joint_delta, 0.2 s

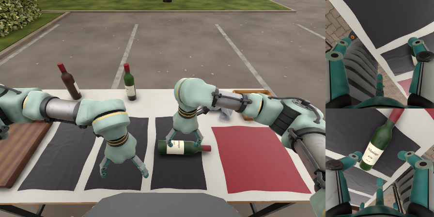R joints 73 25 -79 107 117 -120 -59, 455 -78 955, 1 0 -100, -100 1 -1, 92, tips 0 -53 147, 47 27 147, -47 28 147. L joints 84 35 -95 134 -133 106 66, 344 124 969, 0 0 -100, 100 0 0, 139, tips 0 77 147, 67 -39 147, -67 -39 147. Torso joints 433. Base. Head 0 45. Camera 108 1 1471, 70 0 -71, 0 -100 0

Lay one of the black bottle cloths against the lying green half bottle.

R500512496522501502510480t500511500i490494500m510494500 L497490499498496501507482t500490500i491505500m509505500 B500500500 E500500
